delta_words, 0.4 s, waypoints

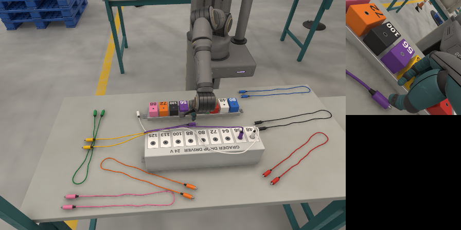R 77 699 665, -1 100 3, -12 -3 99, 9, tips 13 25 104, 13 56 105, 6 37 62. Base. Camera 748, -1 72 69, 100 1 0

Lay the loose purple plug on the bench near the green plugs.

R left 6 down 38 near 10 cw 1 tipright 1 close 7t500507499i500493499m499500499
